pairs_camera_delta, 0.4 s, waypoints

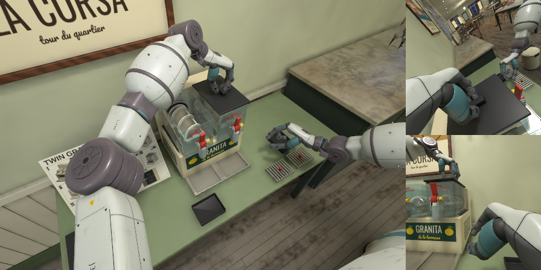R 311 27 908, -73 36 58, -30 -93 20, 9, tips 21 38 153, 23 80 155, 9 54 93. L 68 -187 800, 4 65 76, -86 41 -30, 12, tips 22 -42 152, 33 -74 154, 9 -75 153. Base. Camera 869, -2 -66 -75

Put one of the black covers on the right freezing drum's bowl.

R: position x=-1 y=+0 z=+0 rotation rx=+0.5 ry=-0.1 rz=+0.2 thumb thumb_x=+0 thumb_y=+0 thumb_z=+0 index index_x=+0 index_y=-1 index_z=+0 middle middle_x=+0 middle_y=+0 middle_z=+0 | L: position x=+1 y=+5 z=+6 rotation rx=+0.1 ry=+0.1 rz=+0.0 grip=-12 thumb thumb_x=+3 thumb_y=-23 thumb_z=-8 index index_x=-1 index_y=+12 index_z=-4 middle middle_x=-1 middle_y=+10 middle_z=-4 | base forward=+0 left=+0 turn_left=+0.0
